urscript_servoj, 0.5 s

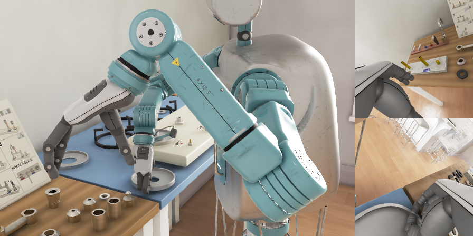R joints 73 37 -92 121 60 -53 4, 353 -33 5, -1 -7 -100, 13 99 -7, 0, tips 18 37 106, 19 52 108, 7 44 67. L joints 13 81 43 115 79 -105 29, 389 488 341, 0 0 -100, -97 -25 0, 96, tips 15 12 123, 21 -106 124, 4 -106 125. Torso joints 262. Base. Camera 250 1107 628, 1 -95 -33, -100 0 -2
servoj([1.2672, 0.6414, -1.6090, 2.1054, 1.0500, -0.9230, 0.0686]) # right
rq_move(255) # right
set_thumb([0.018, 0.037, 0.106]) # right
set_index([0.019, 0.052, 0.108]) # right
set_middle([0.007, 0.044, 0.067]) # right
servoj([0.2278, 1.4155, 0.7428, 2.0133, 1.3789, -1.8258, 0.5121]) # left
rq_move(0) # left
set_thumb([0.015, 0.012, 0.123]) # left
set_index([0.021, -0.106, 0.124]) # left
set_middle([0.004, -0.106, 0.125]) # left
set_torso([0.262])
set_base([0.000, 0.000, 0.0000])

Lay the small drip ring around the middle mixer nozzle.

servoj([1.3877, 0.8840, -1.5645, 2.3120, 1.2339, -0.9573, -0.0007]) # right
set_thumb([0.019, 0.048, 0.100]) # right
set_index([0.022, 0.041, 0.101]) # right
set_middle([0.007, 0.044, 0.063]) # right
servoj([0.2273, 1.4149, 0.7422, 2.0147, 1.3784, -1.8255, 0.5130]) # left
set_base([0.000, 0.000, -0.0001])
